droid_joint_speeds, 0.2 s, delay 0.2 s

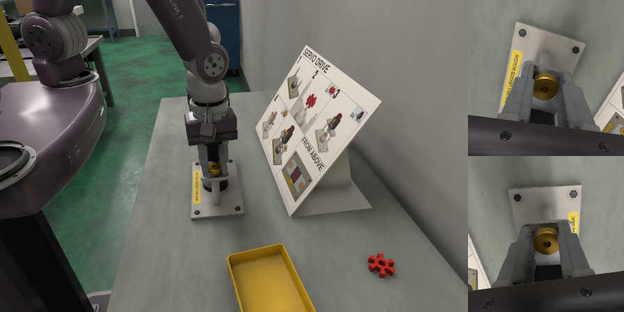R joints -22 22 30 103 0 26 -74, 388 -60 121, -1 0 -100, -100 -10 1, 29. L joints -16 24 24 109 0 23 -68, 390 98 120, -1 0 -100, 99 10 -1, 29. Torso joints 781. Base. Camera 379 -579 489, 8 83 -55, 99 -12 -4

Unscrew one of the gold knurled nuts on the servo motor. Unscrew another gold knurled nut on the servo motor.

[-0.01, 0.03, -0.02, -0.05, -0.01, 0.04, -1.15, 1.00, -0.02, -0.03, 0.03, 0.02, -0.04, -0.04, 1.21, 1.00, 0.000, 0.000, 0.000, 0.00]
